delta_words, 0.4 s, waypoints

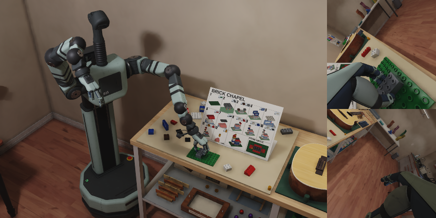R -310 828 1242, 0 100 0, 67 0 -74, 81, tips 13 -11 103, 20 89 104, 5 90 105, -9 34 55. L 176 1298 1413, 2 100 -3, -85 3 53, 30, tips 13 -19 104, 19 -62 105, 5 -62 105, -9 -36 47. Base. Camera 1335, -1 58 81, 100 2 0

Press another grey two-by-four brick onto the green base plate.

R right 0t500500500i500500500m500500500r500500500 L left 8 up 76 away 27 tipaway 1 cw 4 open 17t500509500i501494500m500494500r500502508 B500500500
